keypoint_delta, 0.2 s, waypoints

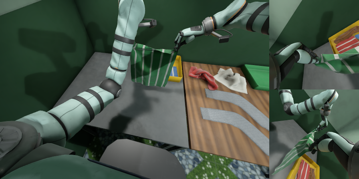R 197 273 434, -30 95 7, -93 -31 21, 0, tips 11 50 101, 18 39 104, 4 33 100. L -19 268 483, -1 100 5, 18 5 -98, 0, tips 11 -34 106, 17 -44 106, 2 -40 106. Base. Head 14 49. Camera 1383, -2 81 58, 100 3 0

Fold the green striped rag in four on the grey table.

R501514505500499500500499500t507525483i497480488m500497498 L499509499499500512504498513t503477491i500516493m502507496 B500500500 E499500
